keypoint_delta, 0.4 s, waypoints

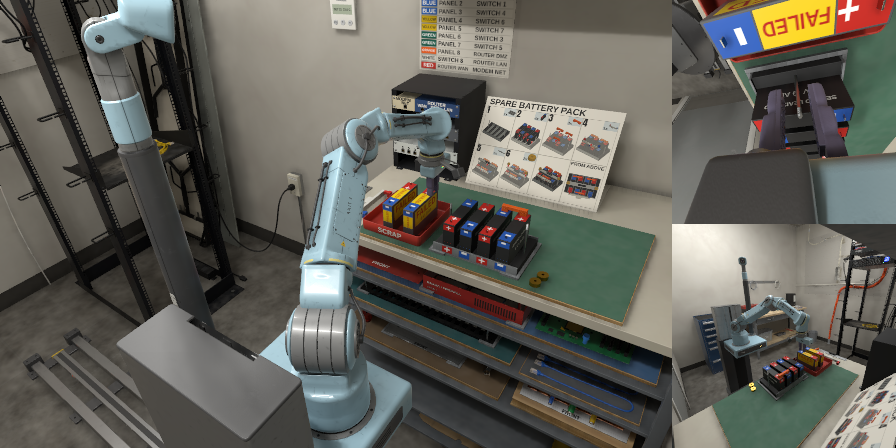R 206 678 1185, 1 100 1, 60 -1 80, 21. Base. Camera 836, -5 54 84, 100 9 0

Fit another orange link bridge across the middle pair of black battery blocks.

R347520559500500499500500499 B500500500
